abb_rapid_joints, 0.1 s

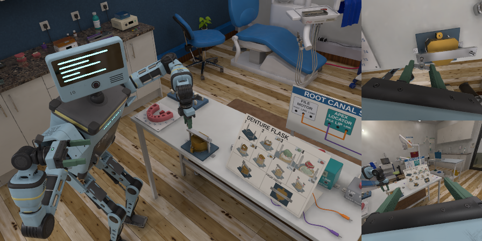R joints 50 60 59 138 -78 83 11, 325 -369 1274, 87 48 -7, 48 -86 13, 110. L joints 141 42 -105 104 -74 86 104, 496 202 993, -1 1 -100, 69 -72 -1, 39. Torso joints 389. Base. Camera 987 -943 1969, -34 72 -61, 93 35 -9
T_ROB_R: MoveAbsJ [49.5,60.3,59.0,138.1,-77.6,83.4,10.8], vmax, fine, tool0;
T_ROB_R: g_MoveTo 110.0;
T_ROB_L: MoveAbsJ [140.6,41.7,-105.3,104.2,-73.9,86.5,103.7], vmax, fine, tool0;
T_ROB_L: g_MoveTo 38.9;
Set_torso [388.5];
Set_base [0.0,0.0,0.0];

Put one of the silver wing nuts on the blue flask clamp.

T_ROB_L: MoveAbsJ [140.4,42.0,-105.4,103.7,-74.2,86.5,103.0], vmax, fine, tool0;
T_ROB_L: g_MoveTo 28.9;
Set_base [0.2,0.0,0.0];
